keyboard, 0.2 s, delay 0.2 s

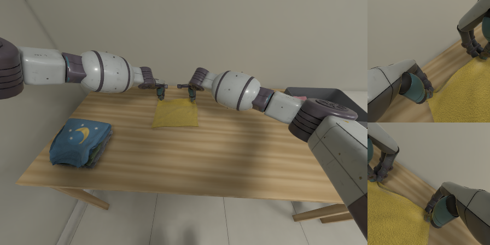R 54 566 702, 0 100 7, -2 -7 100, 0, tips 23 50 152, 28 71 155, 6 67 153. L -145 565 713, 0 100 8, -14 8 -99, 0, tips 21 -51 153, 30 -63 154, 6 -63 155. Base. Head 0 49. Camera 1395, 0 75 66, 100 0 0

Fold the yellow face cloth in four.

R> r9 s6 i3 l1 L> a1 r9 s11 i3
